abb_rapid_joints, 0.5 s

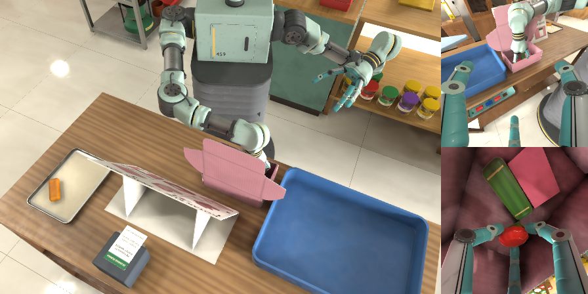R joints 87 -1 -94 71 -120 101 62, 509 90 26, -4 4 -100, -93 37 6, 44, tips 0 -30 146, 26 14 145, -26 15 145. L joints -6 57 56 132 -99 105 -113, 331 346 247, 58 -67 -46, -57 -74 37, 142, tips 0 82 147, 71 -41 147, -71 -41 147. Torso joints 282. Base. Camera 1125 11 1060, -57 -3 -82, -6 100 0
T_ROB_R: MoveAbsJ [87.0,-1.4,-93.6,70.8,-120.0,101.1,62.4], vmax, fine, tool0;
T_ROB_R: g_MoveTo 43.8;
T_ROB_R: Set_thumb [0.0,-29.8,145.7];
T_ROB_R: Set_index [26.0,14.4,145.5];
T_ROB_R: Set_middle [-25.9,15.3,145.2];
T_ROB_L: MoveAbsJ [-6.2,56.9,55.7,131.9,-98.7,104.6,-112.9], vmax, fine, tool0;
T_ROB_L: g_MoveTo 142.1;
T_ROB_L: Set_thumb [0.0,82.0,146.6];
T_ROB_L: Set_index [71.1,-41.0,146.5];
T_ROB_L: Set_middle [-71.1,-41.0,146.5];
Set_torso [282.3];
Set_base [0.0,0.0,0.0];

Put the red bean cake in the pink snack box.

T_ROB_R: MoveAbsJ [86.4,-1.4,-93.8,70.8,-120.3,100.6,62.7], vmax, fine, tool0;
T_ROB_R: g_MoveTo 34.6;
T_ROB_R: Set_thumb [0.0,-26.4,144.9];
T_ROB_R: Set_index [21.7,12.6,145.2];
T_ROB_R: Set_middle [-21.7,12.8,144.8];
T_ROB_L: MoveAbsJ [-6.2,56.9,55.6,131.8,-98.7,104.6,-112.9], vmax, fine, tool0;
Set_base [0.0,-0.1,0.0];
